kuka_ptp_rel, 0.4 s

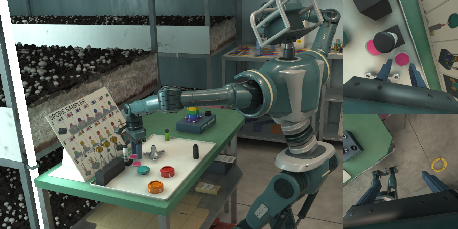R joints -10 126 35 105 -49 99 -147, 354 -325 1207, 0 0 -100, 0 -100 0, 110. L joints 103 66 -123 82 -82 69 87, 473 462 882, 1 0 -100, 96 -28 1, 46. Torso joints 393. Base. Camera -866 1485 1653, 69 -64 -34, -69 -72 -6

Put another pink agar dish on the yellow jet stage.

L: PTP_REL {A1 -0.31, A2 -0.12, A3 0.22, A4 -1.27, A5 0.38, A6 0.10, A7 -1.18}
L: GRIP(46.7)
